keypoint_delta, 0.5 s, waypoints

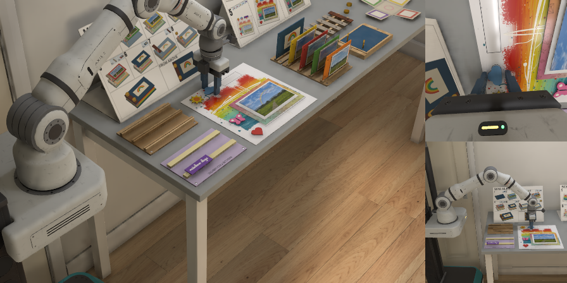R 8 1270 1783, 0 100 -1, 74 -1 -67, 40. Base. Camera 1286, 1 64 77, 100 -1 0

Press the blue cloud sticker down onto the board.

R500486500530500473470501527 B500500500
